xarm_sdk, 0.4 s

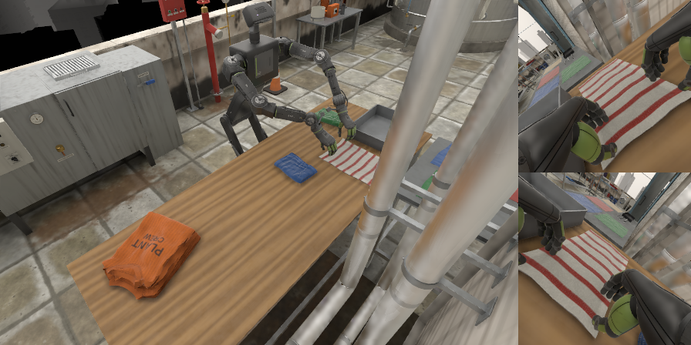R 691 -81 61, 2 11 -99, 99 15 4, 40, tips 15 19 124, 21 74 125, 4 75 125, -12 75 122, -28 77 109. L 687 84 61, 1 -12 -99, -99 15 -3, 40, tips 15 -20 125, 21 -74 125, 4 -75 125, -13 -75 122, -28 -77 109. Base. Camera 1359 -1248 1113, -54 49 -68, 70 71 -4
right.set_servo_cartesian([691.1, -81.2, 61.0, 177.8, -5.9, 98.8])
right.set_gripper_position(355)
right.move_thumb(15.1, 19.3, 124.4)
right.move_index(20.8, 74.3, 125.3)
right.move_middle(4.0, 74.5, 125.2)
right.move_ring(-12.1, 75.1, 121.7)
right.move_little(-27.7, 77.3, 109.1)
left.set_servo_cartesian([687.2, 84.1, 61.0, -178.1, -6.8, -99.0])
left.set_gripper_position(353)
left.move_thumb(14.9, -19.5, 124.6)
left.move_index(20.9, -74.2, 125.4)
left.move_middle(4.1, -74.5, 125.2)
left.move_ring(-12.7, -75.2, 121.9)
left.move_little(-27.6, -77.0, 109.1)
base.move(0.0, 0.0, 0.0)

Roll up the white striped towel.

right.set_servo_cartesian([693.1, -78.8, 44.2, 177.8, -6.0, 98.8])
right.set_gripper_position(354)
right.move_thumb(15.3, 19.0, 124.5)
right.move_index(20.8, 74.4, 125.0)
right.move_middle(3.9, 74.8, 124.8)
right.move_ring(-12.1, 74.9, 121.7)
right.move_little(-27.7, 77.2, 109.1)
left.set_servo_cartesian([690.6, 85.9, 44.0, -178.1, -6.8, -99.0])
left.set_gripper_position(356)
left.move_thumb(14.9, -19.4, 124.5)
left.move_index(21.0, -74.3, 125.5)
left.move_middle(4.0, -74.6, 125.2)
left.move_ring(-12.8, -75.4, 121.9)
left.move_little(-27.6, -77.4, 109.1)
